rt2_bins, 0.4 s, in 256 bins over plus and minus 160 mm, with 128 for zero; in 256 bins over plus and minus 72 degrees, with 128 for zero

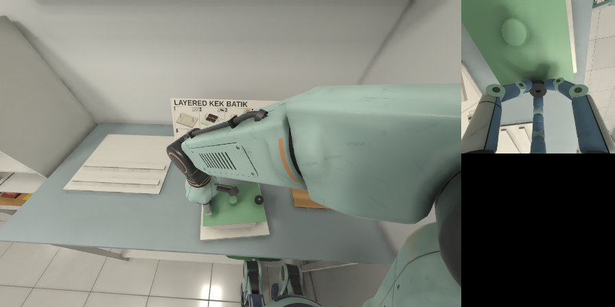R 255 311 913, -1 1 -100, -78 62 1, 24, tips 0 -20 146, 18 10 146, -17 10 146. Base. Camera 59 216 1400, 64 5 -76, 8 -100 0

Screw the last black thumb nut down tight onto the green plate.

0 129 128 128 128 128 49 239 128 128 128 128 128 128 128 128 128 128 128 128
